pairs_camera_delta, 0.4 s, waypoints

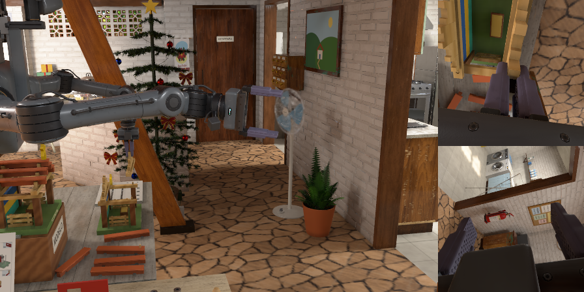R 137 -78 1078, 97 14 -22, 5 -93 -37, 94. L -426 37 2111, 1 97 24, 99 -4 11, 12. Base. Camera 1692, -1 -97 -25

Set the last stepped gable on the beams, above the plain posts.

R: position x=+0 y=+0 z=+0 | L: position x=+1 y=+72 z=+16 rotation rx=-0.1 ry=-2.7 rz=-0.5 grip=-12 | base forward=+0 left=+0 turn_left=+0.0
